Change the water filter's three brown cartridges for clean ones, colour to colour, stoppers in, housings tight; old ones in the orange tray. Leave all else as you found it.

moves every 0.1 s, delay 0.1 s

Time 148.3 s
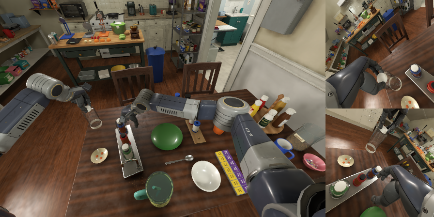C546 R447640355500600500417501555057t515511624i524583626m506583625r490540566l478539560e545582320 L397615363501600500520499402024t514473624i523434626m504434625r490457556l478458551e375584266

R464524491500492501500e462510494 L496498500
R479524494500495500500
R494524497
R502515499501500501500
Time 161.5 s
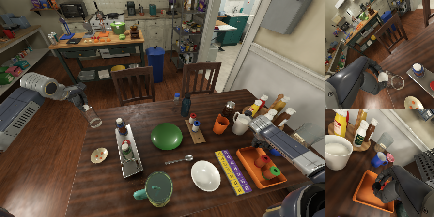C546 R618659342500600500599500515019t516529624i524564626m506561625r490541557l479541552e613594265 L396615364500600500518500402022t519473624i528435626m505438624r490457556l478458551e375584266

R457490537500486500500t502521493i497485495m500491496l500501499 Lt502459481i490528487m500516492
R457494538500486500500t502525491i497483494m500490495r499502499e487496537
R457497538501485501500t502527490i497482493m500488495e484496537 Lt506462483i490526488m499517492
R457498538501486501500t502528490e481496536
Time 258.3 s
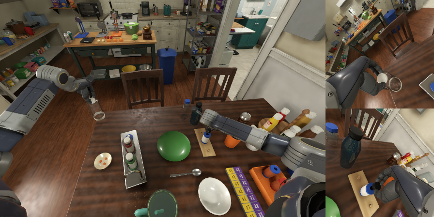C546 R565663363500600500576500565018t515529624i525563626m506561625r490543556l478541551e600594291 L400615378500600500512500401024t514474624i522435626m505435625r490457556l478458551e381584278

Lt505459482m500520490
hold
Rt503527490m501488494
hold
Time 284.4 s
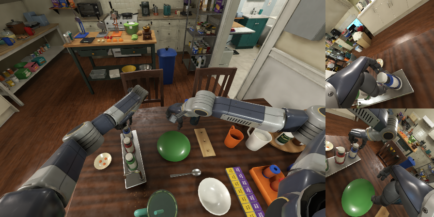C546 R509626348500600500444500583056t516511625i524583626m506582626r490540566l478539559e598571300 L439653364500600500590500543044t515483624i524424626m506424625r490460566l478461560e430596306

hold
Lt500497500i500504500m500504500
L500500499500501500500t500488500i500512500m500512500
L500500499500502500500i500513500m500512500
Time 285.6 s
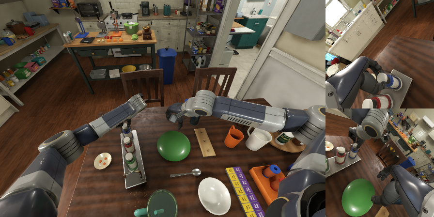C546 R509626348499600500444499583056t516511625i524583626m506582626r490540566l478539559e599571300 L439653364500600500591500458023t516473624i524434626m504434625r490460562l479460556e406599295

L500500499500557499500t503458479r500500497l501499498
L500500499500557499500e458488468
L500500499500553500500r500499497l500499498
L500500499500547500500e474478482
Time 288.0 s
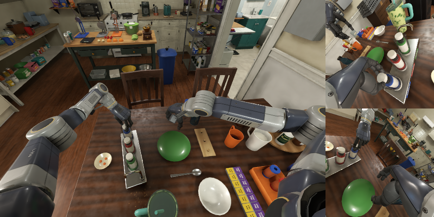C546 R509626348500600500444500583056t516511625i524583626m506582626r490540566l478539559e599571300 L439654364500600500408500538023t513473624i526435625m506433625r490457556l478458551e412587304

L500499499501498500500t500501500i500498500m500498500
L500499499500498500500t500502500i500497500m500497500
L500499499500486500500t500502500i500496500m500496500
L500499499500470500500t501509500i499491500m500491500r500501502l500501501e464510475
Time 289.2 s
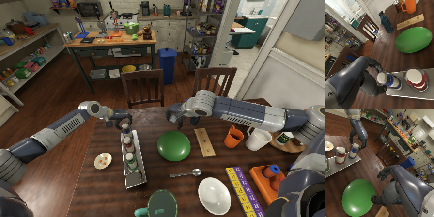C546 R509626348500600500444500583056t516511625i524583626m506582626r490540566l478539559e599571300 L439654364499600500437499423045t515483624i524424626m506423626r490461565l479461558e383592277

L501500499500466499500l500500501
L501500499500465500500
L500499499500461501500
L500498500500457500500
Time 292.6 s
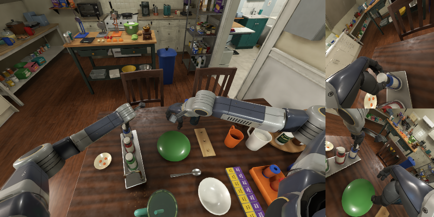C546 R509626348499600500444500583056t516511625i524583626m506582626r490540566l478539559e599571300 L439654364499600499552500415024t516473624i526436625m507434625r490460561l479460555e396603285

L499499499500552499500
L499500499500547499500r500499497l500499498e474481482
L499500499500543500500
L498500499500538500500
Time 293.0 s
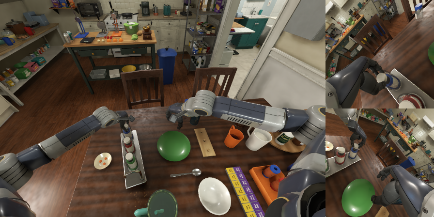C546 R509626348500600500444500583056t516511625i524583626m506582626r490540566l478539559e599571300 L439654364499600500481500402023t516473624i523435626m503435625r490459558l478459553e385595277

L498500499500534499500t503459480r500499498l500499498
L498500500500533499500e498487506
L498499500500534500500
L498499500500534500500t502459480r499498499
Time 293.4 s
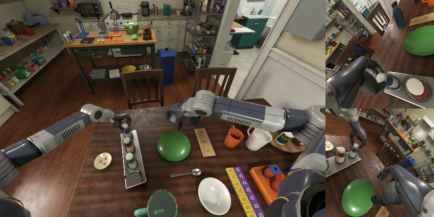C546 R509626348500600500444500583056t516511625i524583626m506582626r490540566l478539559e599571300 L439654364499600500434500425023t516473624i523435626m503435625r490458556l478458551e383590278

L499499500499534499500
L499499501499538500500
L498500501500546500500
L499499500500548500500e536490541
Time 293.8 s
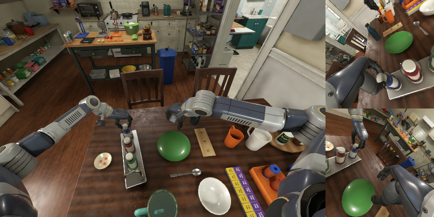C546 R509626349500600500444500583056t516511625i524583626m506582626r490540566l478539559e599571301 L439654364500600500403500475023t516473624i524435626m503434625r489457556l478458551e392593288

L499499501500544500500
L499500501499540500500
L500499500499532500500t501459480i497524490m502521490
L500499500500517500500
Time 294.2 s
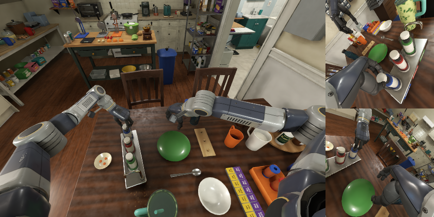C546 R509626349500600500444500583056t516511625i524583626m506582626r490540566l478539559e598571301 L438654364500600500406500534023t515473624i524435626m503434625r489457556l478458551e409588303

hold
hold
L499499498500500500500
hold
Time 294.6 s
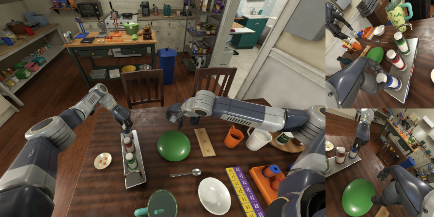C546 R509626348500600500444500583056t516511625i524583626m506582626r490540566l478539559e599571301 L438654364500600501408500539023t512472624i525436625m505433625r489457556l478458551e411587304

hold
hold
L500499498500500500500
hold
Lt507459481
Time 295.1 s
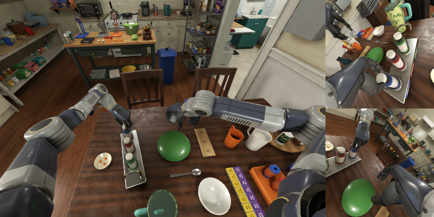C546 R509626348500600500444500583056t516511625i524583626m506582626r490540566l478539559e599571300 L438654363501600501408500540023t511472624i525436625m505433625r489457556l478458551e410587303

hold
hold
L501499500500499500500t504476492i497513496m500513495
L501498501500498500500t500498500i500501500m500501500
L501498501500497500500t500501500i500499500m500499500
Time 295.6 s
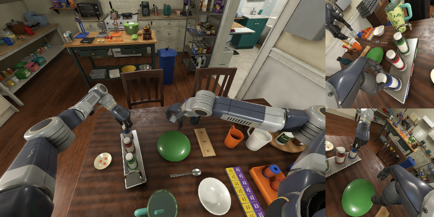C546 R509626348500600500444500583056t516511625i524583626m506582626r490540566l478539559e599571300 L438654363501600500408500539024t511473624i525436625m505433625r489457556l478458551e411587303

L501499501500495500500t500502500i500498500m500498500
L500499500500482501500t500503499i500497499m500497499
L501499500500468501500t500507500i499494500m500494500r500501502l500501501
L500499498501460499500t502509500i499490500m500492500r500502504l500501504e458513465
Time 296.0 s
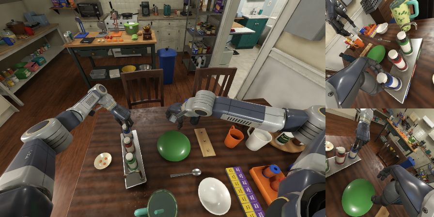C546 R509626348500600500444500583056t516511625i524583626m506582626r490540566l478539559e598571300 L438654364499600500402499519031t511476624i526431625m505429625r489457556l478458551e401590297

L500498498501455499500t503506501i498491500m501495500r501503505l501503504
L500499498500452500500i499496500r500501506l501501505
L501499498500455500500t502500500i499500500r500500504
L502498499501460499500r500499503l500500503e481496478
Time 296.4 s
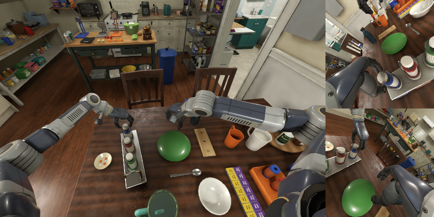C546 R509626348500600500444500583056t516511625i524583626m506582626r490540566l478539559e599571300 L438654364499600500412499453046t514483624i524423625m506423625r490459562l478461556e388594281

L502499499501462499500r500500502
L501499499500464500500r500500502l500500502e493497492
L501499499500466500500
L501500499500467499500r500501501l501500501
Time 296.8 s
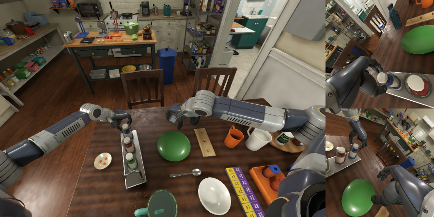C546 R509626348500600500444500583056t516511625i524583626m506582626r490540566l478539559e599571300 L439654364499600500450500413044t515483624i524424625m506423625r490459565l478461559e383593276

L500500499500465500500r500501501
L500499499500460500500
L501498500500455500500e521517515
L500499500500450501500
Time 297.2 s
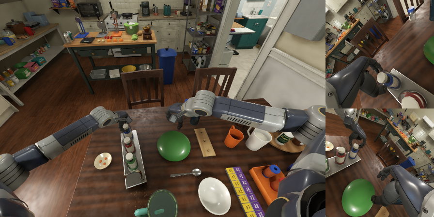C546 R509626348500600500444500583056t516511625i524583626m506582626r490540566l478539559e599571300 L439654364500600500505500400044t515483624i524424625m506423625r490460566l479461559e389599279

L500500500500445501500e537513530
L500500500500443500500
L499499500500442501500e548504535
L500500498499442501500
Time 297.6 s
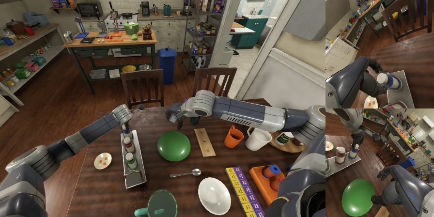C546 R509626348500600500444500583056t516511625i524583626m506582626r490540566l478539559e599571300 L439654364501600501577500436044t515483624i524424625m506423625r490460566l479461559e406604292

L500500498499442500500e552494531
L500500497499444500500
L500499498499446500500
L501500497499459500500
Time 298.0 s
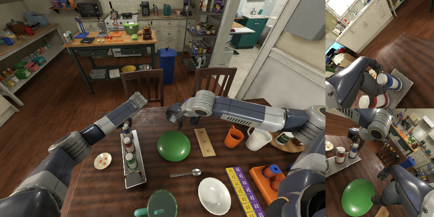C546 R509626348500600500444500583056t516511625i524583626m506582626r490540566l478539559e599571300 L438654364500600500598500517044t515483624i524424625m506423625r490460566l479461559e427600303

L501499497500481501500
hold
hold
hold
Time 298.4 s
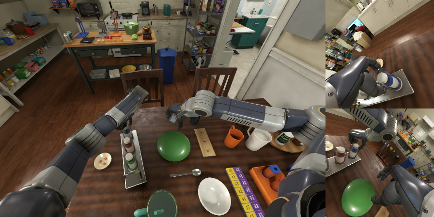C546 R509626348500600500444500583056t516511625i524583626m506582626r490540566l478539559e599571300 L439654364500600500590500543044t515483624i524424625m506423625r490460566l479461559e431598305

L499500499500501500500t500492500i500509500m500508500
L499501499500502500500t500488500i500512500m500512500
Li500513500m500512500
L500499499500505499500t500493500i500506500
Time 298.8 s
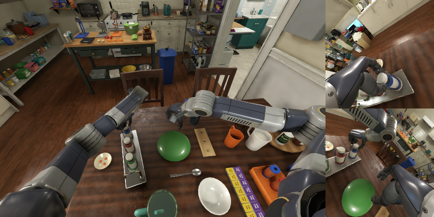C546 R509626348500600500444500583056t516511625i524583626m506582626r490540566l478539559e599571300 L439654364500600500591500542028t515476624i524432626m506432625r490460566l479461559e431599305

L499499499500523499500t501493498i499504498m500503498e481506493
L499500499500542500500t502477493i498512496m500511495r500499498l500500498
L499500499500550500500t504462483i497519492m499518491r500500497e459511481
L499499499500551500500t504458480i497521492m499520491r500500497l501500497
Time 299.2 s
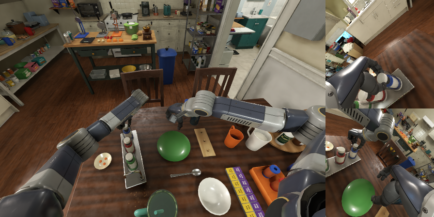C546 R509626348500600500444500583056t516511625i524583626m506582626r490540566l478539559e599571300 L439654364500600499600500499025t516474624i524434625m506434625r490459565l479461558e418603299

L499499499501551500500t504458480i497523492m499521491r500500497e456503476
L499499499501551500500r500500497l501499498
L499499499500551500500m500521490r500500497l500500498e459496472
L499500499500551500500r500500497l500500498
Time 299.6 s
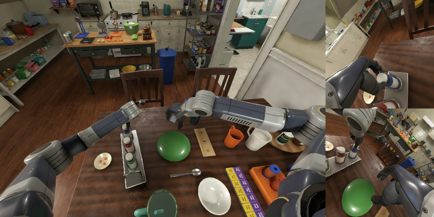C546 R509626348499600500444500583056t516511625i524583626m506582626r490540566l478539559e599571300 L439654364500600500570500429023t516473624i525435626m506434625r490460561l479460555e399603287

L499500499500551499500e464489472
L500500499500550499500r500499497l500499498
L500500499500546500500
L500500499500541500500e483478493
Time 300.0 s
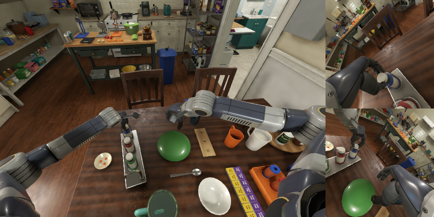C546 R509626348500600500444500583056t516511625i524583626m506582626r490540566l478539559e599571300 L439654364499600500501500400024t515473624i526435626m508433625r490459558l479460553e386598277

L499500499499537499500t506459480r500499499l500499498
L499500499499535499500
L499500499500533500500e500491507
L499499499500532500500i494522491m497523489r499499499
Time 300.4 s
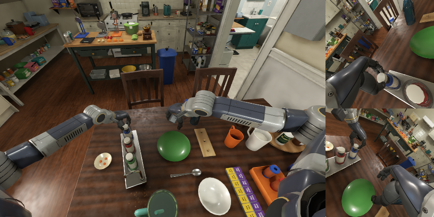C546 R509626348500600500444500583056t516511625i524583626m506582626r490540566l478539559e599571300 L439655364499600500447500415024t515473624i526435626m508433625r490458557l478459551e383591277

L499499499499532499500
L500499499499533499500
L500499499500533500500
L500499498499532500500e520498524
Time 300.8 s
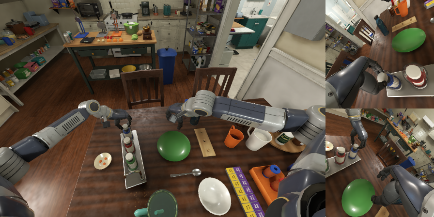C546 R509626348500600500444500583056t516511625i524583626m506582626r490540566l478539559e599571300 L439654364500600501413500450024t522473624i523434626m507434625r490458556l478459551e388593282

L500499497499532500500t496459480i497525490m498520490r500499500
L501499496499529500500
L501499496499517500500t492460481
L500499496
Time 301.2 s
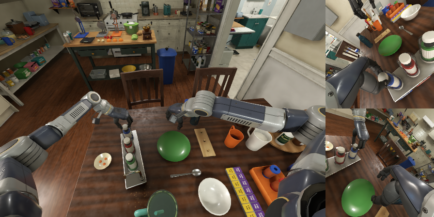C546 R509626348500600500444500583056t516511625i524583626m506582626r490540566l478539559e599571300 L439655364500600501401500490022t525472624i521433626m505437625r490457556l478459551e395592290

Lt490460480i500526490m500517491
hold
L500499496498504500500t489460480m500518491
L499499497499511500500t489460480i495523491
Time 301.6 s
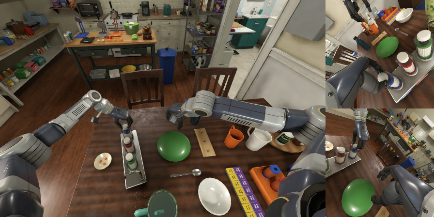C546 R509626348500600500444500583056t516511625i524583626m506582626r490540566l478539559e599571300 L439655364500600501400500492022t524472624i526434626m505436625r490457556l478459551e396592291

L500499497499514501500
L500499497499510501500t487461481i495524491
hold
hold
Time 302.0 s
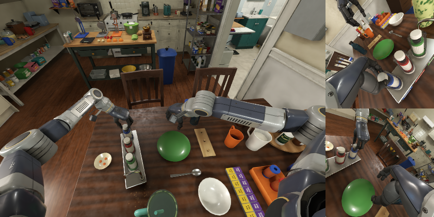C546 R509626348500600500444500583056t516511625i524583626m506582626r490540566l478539559e599571300 L439655364500600502400500505021t525471623i523433626m504437625r490457556l478459551e399591294

L500499497498508500500
L500499497498514500500
L500499497499511501500t485462481i498526490
hold
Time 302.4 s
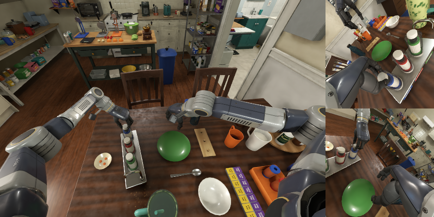C546 R509626348500600500444500583056t516511625i524583626m506582626r490540566l478539559e599571300 L439655364501600501401501515020t528470623i523433626m504438625r490457556l478459551e402590297

hold
Lt483462481i496524491m502517491
L500499498500500500500
hold
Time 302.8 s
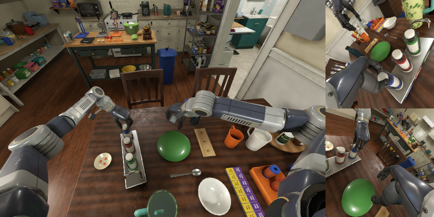C546 R509626348500600500444500583056t516511625i524583626m506582626r490540566l478539559e599571300 L439655364501600502401500516020t528470623i527434626m504438625r490457556l478459551e402590297

Li494522492
hold
L500499499500500500500
hold
